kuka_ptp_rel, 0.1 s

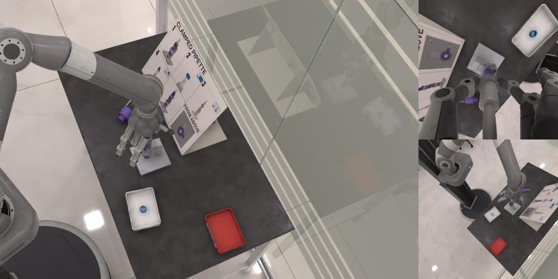R joints -35 48 -51 106 32 59 117, 594 -30 171, 0 0 -100, -99 -14 0, 35, tips 0 -28 175, 30 108 169, 0 30 177, -30 108 170. Torso joints 812. Camera 129 -599 1555, 39 27 -88, 72 -69 11

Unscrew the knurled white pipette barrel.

PTP_REL {A1 2.06, A2 -1.36, A3 2.90, A4 -0.16, A5 -2.54, A6 -1.35, A7 -9.24}
GRIP(20.0)
SET_index({index_x 0.0, index_y -2.4, index_z 1.4})
SET_ring({ring_x 0.0, ring_y -2.0, ring_z 1.1})
